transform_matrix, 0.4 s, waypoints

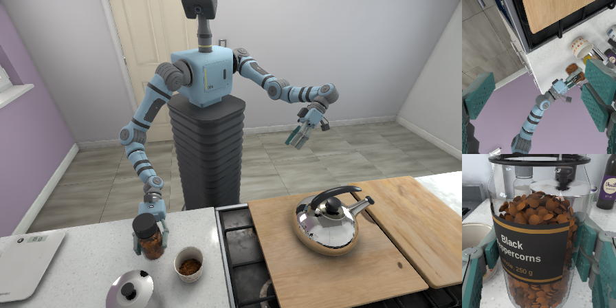R 417 -586 105, 84 -53 -12, -54 -84 1, 66. L 530 -10 267, -12 -69 -71, 63 -61 49, 90. Camera 828 -668 728, -55 58 -61, 72 70 2
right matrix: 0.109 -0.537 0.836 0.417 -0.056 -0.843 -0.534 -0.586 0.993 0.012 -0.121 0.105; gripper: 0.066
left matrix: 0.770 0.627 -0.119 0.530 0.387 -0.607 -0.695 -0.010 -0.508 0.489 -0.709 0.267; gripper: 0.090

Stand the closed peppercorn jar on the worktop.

right matrix: 0.106 -0.568 0.816 0.421 -0.068 -0.823 -0.563 -0.591 0.992 0.004 -0.126 0.103; gripper: 0.056
left matrix: 0.770 0.627 -0.120 0.529 0.385 -0.606 -0.696 -0.009 -0.509 0.489 -0.708 0.267
